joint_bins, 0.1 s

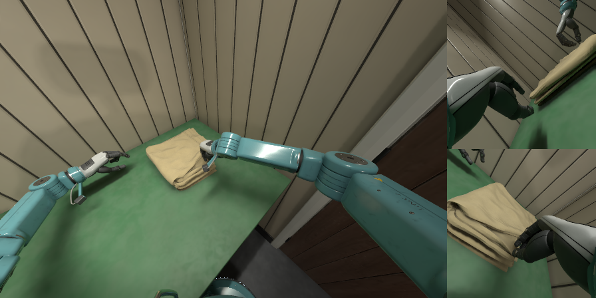R joints 74 10 -85 79 36 -51 46, 569 66 77, 12 7 -99, 82 56 14, 5, tips 15 37 124, 21 57 126, 4 57 125. L joints 27 45 -8 52 138 -59 -105, 566 424 74, 61 -43 -67, -50 45 -74, 21, tips 15 -22 125, 15 -71 125, 6 -44 74. Torso joints 306. Base. Head 0 45. Camera 150 0 563, 71 0 -71, 0 -100 0

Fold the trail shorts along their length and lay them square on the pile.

128 128 128 129 128 127 129 15 128 128 128 128 128 128 128 128 128 128 128 128 128 128 128 128 57 128 128 128 128 128 128 128 128 128 128 128 128 128 128 128
